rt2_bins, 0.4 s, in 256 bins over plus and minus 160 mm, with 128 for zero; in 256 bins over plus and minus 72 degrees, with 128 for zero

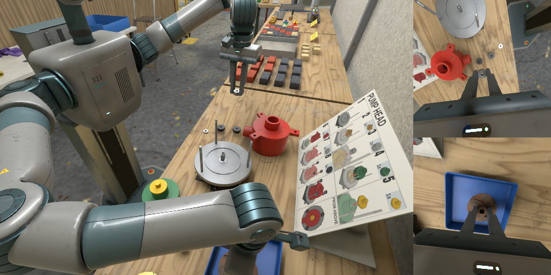R 734 -276 35, 0 0 -100, 12 -99 0, 29. L 522 218 201, 0 0 -100, -100 2 0, 24. Base. Camera 753 -444 586, -36 65 -67, 88 47 -2

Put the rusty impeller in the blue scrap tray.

0 128 128 127 128 128 128 165 128 128 128 128 128 128 255 128 128 128
